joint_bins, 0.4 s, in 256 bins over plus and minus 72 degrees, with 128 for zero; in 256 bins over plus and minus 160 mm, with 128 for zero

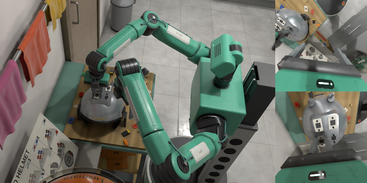R joints 116 3 -104 70 -61 88 -28, 615 76 265, -1 0 -100, -100 -3 1, 25. L joints 138 48 -101 104 -52 106 -83, 462 240 415, -1 0 -100, -62 79 0, 110. Torso joints 504. Base. Camera 388 966 1350, 3 -66 -75, -98 -15 10

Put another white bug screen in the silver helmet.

128 128 128 128 128 128 128 52 128 128 128 128 128 128 128 255 128 128 128 128
